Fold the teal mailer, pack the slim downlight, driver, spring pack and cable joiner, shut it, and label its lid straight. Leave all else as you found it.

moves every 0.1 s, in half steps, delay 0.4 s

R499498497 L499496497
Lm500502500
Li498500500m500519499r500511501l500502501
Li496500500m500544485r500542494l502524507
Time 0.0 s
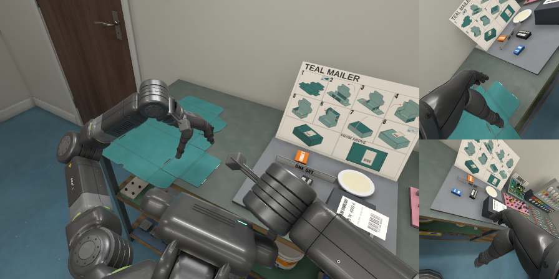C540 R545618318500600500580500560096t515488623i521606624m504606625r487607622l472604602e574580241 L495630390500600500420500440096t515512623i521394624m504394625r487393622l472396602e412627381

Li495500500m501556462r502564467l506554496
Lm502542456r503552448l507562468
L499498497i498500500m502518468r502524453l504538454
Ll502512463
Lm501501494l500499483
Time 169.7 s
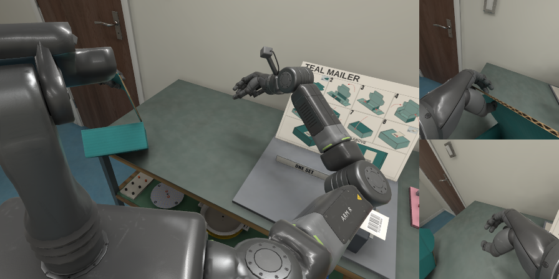C540 R528608435427567515521500598028t515525624i524568626m506568625r490540566l479539560e583607335 L428606443575566507507502400026t515474624i524432626m504435625r489460565l478461559e358607352

R439464461497516493500i500503500 Lm500502500
R420450447495520492500
R413448446495522492500 Lm501501500
R415450447496522495500 Lr500500501
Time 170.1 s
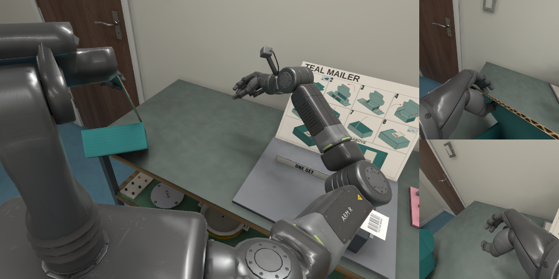C540 R528608435427567516522500598029t515525624i524569625m506569625r490540566l479539560e583607334 L428606443575566507507502400026t515475624i524432626m504435624r490460565l478461559e358607352

R417452448496522495500
R417452448494522494500 Lm501501500
R415450447495522492500e445446549 Lm501500500
R415450447495522492500e439438547
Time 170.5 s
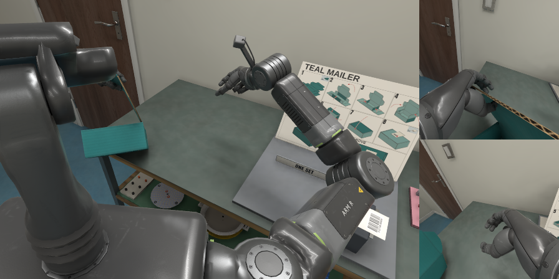C540 R512599425434571524535501594035t515522624i524572625m506572625r490540566l479539560e583602336 L429607442574567506507502400027t515475624i524432626m505434625r490460566l478461559e358607352

R417450448495522492500 Lm500500499r501499501
R417452448494522494500 Lm500500499
R415450447494522494500
R417452448495520492500e415410521 Lr500500499
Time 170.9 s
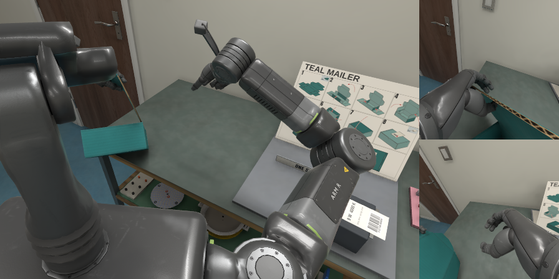C540 R495589415441574532550502587035t515522624i524572625m506572625r490540566l479539560e574593345 L429607442574567506507501400027t515475624i524432626m506433625r490460566l478461559e358607352

R415450447497520493500e413384502 Le503504502
R418450446497522493500e414374484 Lm500500501
R419454449494522494500e405380471
R420474459494522494500e401398467 Lm499500501
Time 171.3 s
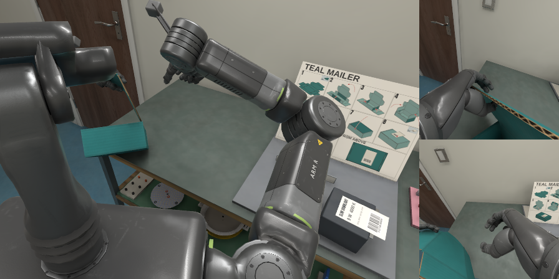C540 R478580405450578538563502578035t515522624i524572625m506572625r490540566l479539560e558580354 L429608443574567505507501400028t515474624i524432626m507432625r491459567l478461559e358608352

R421498469497520493500e400424468 Lm499501500r499500500
R437518481496516495500e419452475
R457524490498512496500e441470481
R480516498e469486489
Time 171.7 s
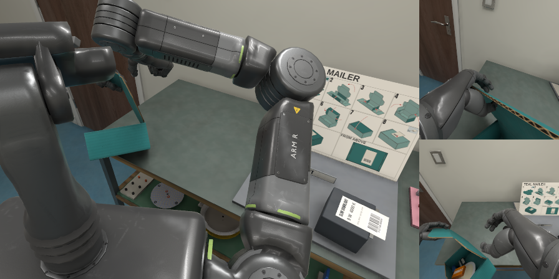C540 R461571395460581543574501567035t515522624i524572625m506572625r490540566l479539560e539556352 L429608442574567505507501400028t515474624i524432626m507431626r491460566l478461559e359608352

Lm499502499
hold
R502498497
hold
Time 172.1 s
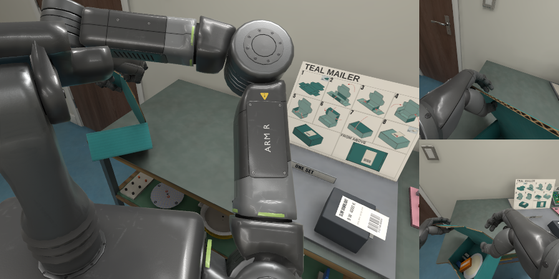C540 R450574392468584545581499558035t515522624i524572625m506572625r490540566l479539560e523544346 L428608443574567505507501400028t515474624i524432626m507431626r490460566l478461559e359608352

R503504502500498500500t500501500m500499500
R508516510502494501500t500507499i499496499m500497499r500500499l500500499e514496497 Lm500502500r500501500
R510528518503492502500t500501500i500498500m500499500r500500501l501500500e515496498
R506534522504494500500t500504500i499497500m500498500r499500500e509506505 Lm500503500
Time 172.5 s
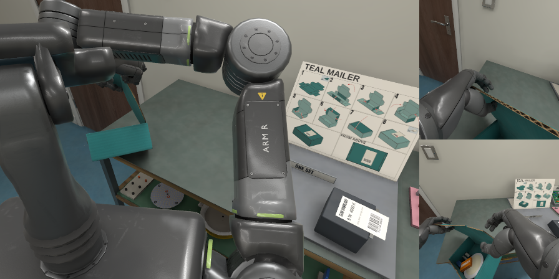C540 R449575392468583545581500559035t515522624i524572625m506572625r490540566l479539560e521543345 L429608443574567505507501400028t515475624i524432626m506431625r490460566l478461559e359608352

R499534525t501514497i499493499m500493498r500500498l500501498e497516512
R495534525t500499500i500499500m500500501r500500501l499500500e492518514 Lm499502500r500499500
R496526519t501508498i500495499m500496499r500500499l500500499
Rt499493502i501503501m500502501r500500501l500500501
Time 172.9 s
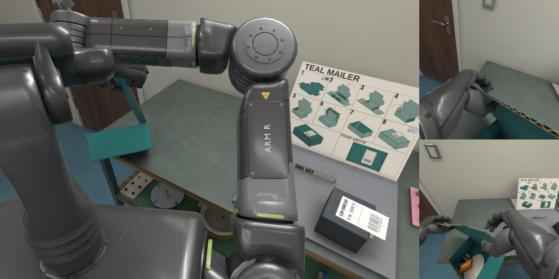C540 R450579395466583545579499562030t515525624i524569625m506570625r490540566l479539559e523543345 L429608443574567505507501400028t515475624i524432626m506431625r490461566l478461559e359608352

R503502499l501500501
R502498497r500500501 Lr500500501
Lm500502499
hold
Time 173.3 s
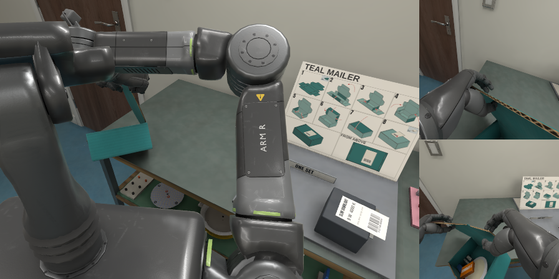C540 R449585400466583545578498562019t516531623i523565625m506567625r490540565l478539559e523546347 L428608443574567505507501400028t515475624i524432626m506432626r490460566l478461559e359608352

hold
Lr500499500
R503496495
hold
R502496497
hold
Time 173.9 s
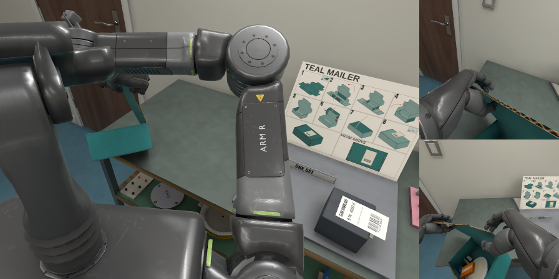C540 R449586400466582545578498562027t515526624i524568626m506568625r490540566l479539560e523546348 L429608443574567505507501400028t515475624i524432626m506432625r490460566l478461559e359608352

hold
Rt500506500i500494500m500496501
hold
Rt500506500i500494500m500495500
Rt500505500i500494500m500494500
Rt500505500i500494500m500494500
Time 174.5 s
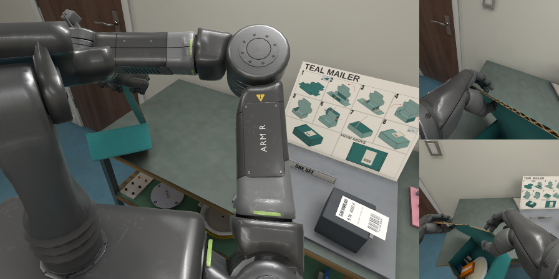C540 R449585400466582545578498562027t515526624i524568626m506568625r490540566l479539560e523546348 L429608443574567505507501400028t515475624i524432626m506432625r490459566l478461559e359608352

Rt500505500i500494500m500494500
Rt500505500i500493500m500494500 Lr500501500
Rt500505500i500499500m500494500 Lm499501500
Rt500505500i499500499m500494500
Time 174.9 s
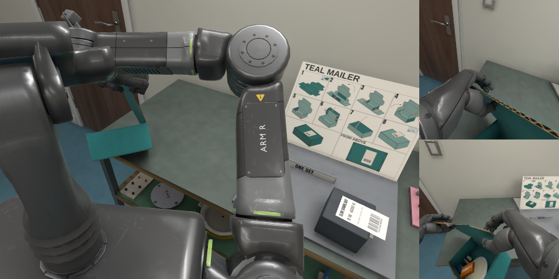C540 R449585400466582545578498562014t515532625i524561626m506563626r490540566l479539560e523546348 L429608443574567505507501400028t515475624i524432626m506432625r490459566l478461559e359608352

Rt500504498i499495498m500497498
Rt502516493i498488496m499492495r500500498l500500498
Rt503526488i497484495m498487492r500500497 Lr500499500
Rt504530485i496484494m498486492l501500497
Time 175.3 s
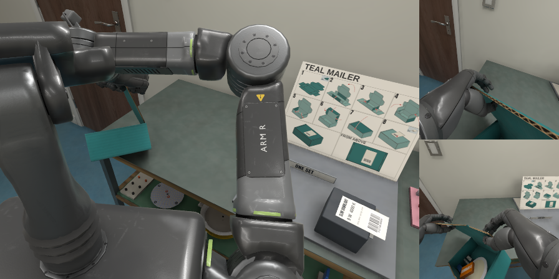C540 R449585400466582545579498562002t515538625i524555626m507555626r490540566l479539560e523546348 L429608443574567505507501400028t515475624i524432626m506432625r490460566l478461559e359608352

Ri495485493r500500497
R502498497500498500500t504531485r500500497l501501497
Rt504531485
Rr500500497l500500498
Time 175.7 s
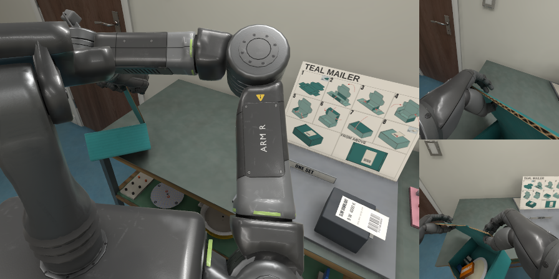C540 R449585400466582545579498562000t515539624i525552626m506553625r490540565l479539558e523546348 L429608443574567505507501400028t515475624i524432626m506432625r490460566l478461559e359608352

Ri497485493l500500498 Lr499500500
Rt504530485r500501497l500500498 L490492501
L480484502m500500501
Rt503531485r500501498l500501498 L472478504503502499500
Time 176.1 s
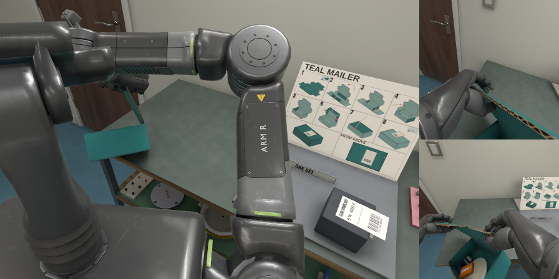C540 R449585400466582545578498563000t515539624i523552625m501552624r490540561l479540555e523546347 L429609443574567505507501400028t515475624i524432626m506432625r490460566l478461559e359608352

L475478503507506500500
Rt503530485i494485493m504487492r500501498 L476480502514514499500
L480478498523524500500m501501499
L481480496528528500500r501500501
Ri492486493r499502499l500501500 L486480496529528501500
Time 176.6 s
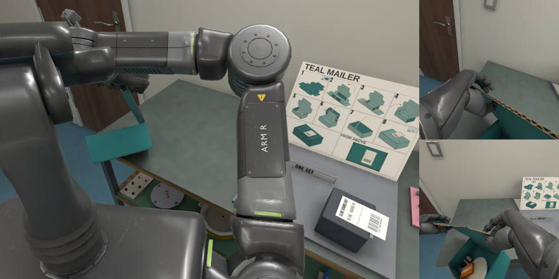C540 R449585399466582545578498562000t514539624i525551625m501552624r490541558l479540552e523546347 L425606443574567505506501400028t515475624i524432626m506431626r490460566l478461559e358607352

L493488496529528501500
L500492496529530501500
L503496495528530500500m499499500r500500499
Rt502531485i493484492m504486492 L506498494528528500500
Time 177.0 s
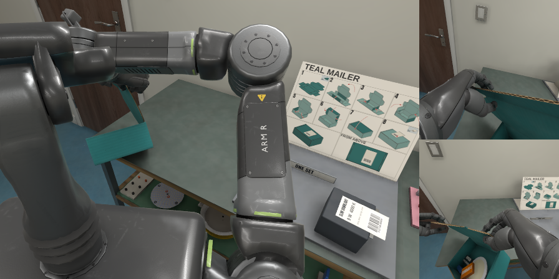C540 R449585399466582545578498562000t515538624i527549625m501552624r490542556l478541551e523546347 L421603443575566504492515401028t515475624i524432626m507432626r490460566l478461559e358609351

L506498494529528501500
L506498494529528501500
Rm502487493 L506496494528528500500
L504496493528528500500
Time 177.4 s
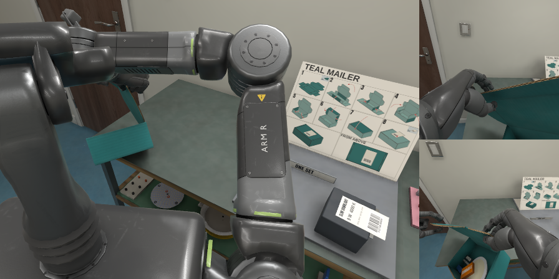C540 R450585399466582545578498562000t515538624i526550625m501552624r490543556l478542551e523546347 L420601443575566502473534410028t515475624i524432626m507432625r490460567l478461559e360612352

L503496495519518500500
L502498497509508501500
L501498498
hold
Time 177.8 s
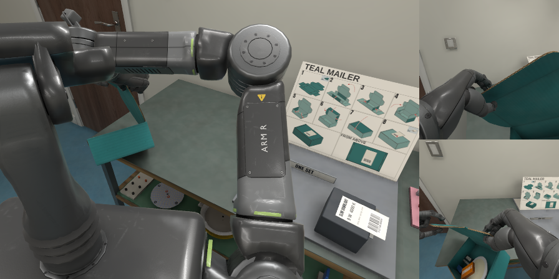C540 R449585399466582545578498562000t514539624i525550625m503552624r490543556l478542551e523546347 L420601442575566501456550425028t515475624i524432626m506431625r490460566l478461559e365614355

hold
hold
Ri494483491
L505496496
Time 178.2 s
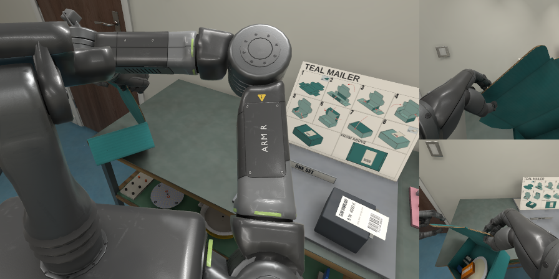C540 R449585399466582545578498562000t514539624i524550625m503552624r490543556l478542551e523546347 L420601442575566500450557434028t515475624i524432626m506431625r490460566l478461559e367614357

L508496495
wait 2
Lr499500501
Rt502531485i494482491
Lt500499500i500502500m500502500
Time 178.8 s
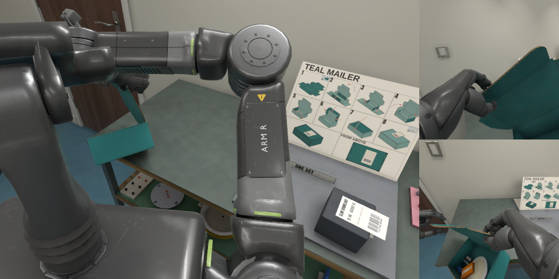C540 R450585399466582545578498562000t514539624i524550625m503552624r490543556l478542551e523546347 L421601441575566500450556434028t515475624i524432626m506431625r490460566l478461559e367614357

L498498496t500495500i500506500m500505500
L493496496
L491496495t500496500i500506500m500505500
L491496495t500496500i500506500m500505500
Li500506500m500505500
L499496497t500496500i500506500m500505500
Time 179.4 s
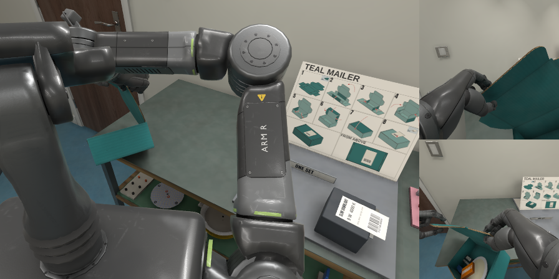C540 R450585399466582545578498562000t514539624i524550625m503552624r490543556l478542551e523546347 L421601441575566500450556434022t515472624i524435626m506434625r490460566l478461559e367614357

Lt500496500i500506500m500505500
Lt500496500i500506500m500505500
Lt499496500i500505499m500505500
Lt499496500i500502499m500505500
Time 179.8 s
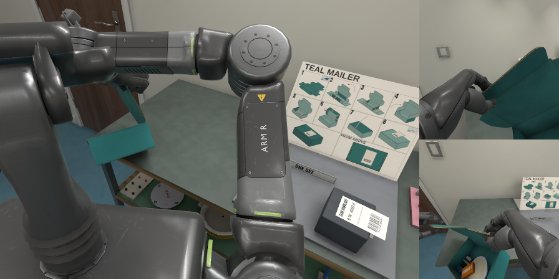C540 R449585399466582545578498562000t514539624i523550625m503552624r490543556l478542551e523546347 L419601441575566500450556434011t515468624i524442626m506440625r490460566l478461559e366614356

Lt500499500i499502499m500502500
Lt501490497i498507498m500504498r500500499
Lt502479491i496513495m499509494r500500497l501500498
Lt504470485i495517492m499513491
